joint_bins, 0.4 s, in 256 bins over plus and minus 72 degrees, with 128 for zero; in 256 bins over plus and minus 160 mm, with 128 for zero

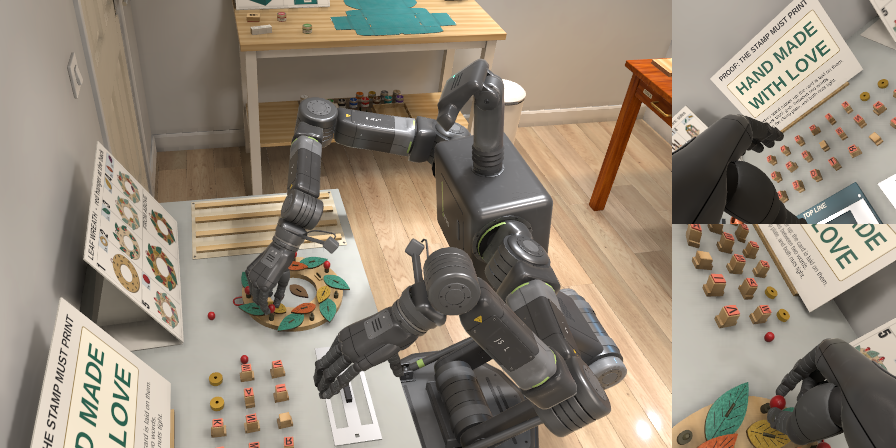R joints 109 14 -99 95 69 -56 52, 526 90 877, 2 2 -100, 78 62 3, 4, tips 15 33 125, 16 61 126, 7 43 70, -10 41 62, -22 40 56. L joints 118 82 -62 97 88 -99 14, 425 480 1108, 2 0 -100, -100 0 -2, 96, tips 15 12 123, 21 -106 124, 4 -106 125, -13 -107 122, -28 -104 102. Torso joints 183. Base. Camera 597 1098 1898, -16 -77 -62, -98 17 3

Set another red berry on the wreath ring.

127 128 127 128 127 129 128 0 128 128 128 128 128 128 128 128 128 128 128 128 128 128 128 128 128 128 128 128 128 128 255 128 128 128 128 128 128 128 128 128 128 128 128 128 128 128 128 128 128 128
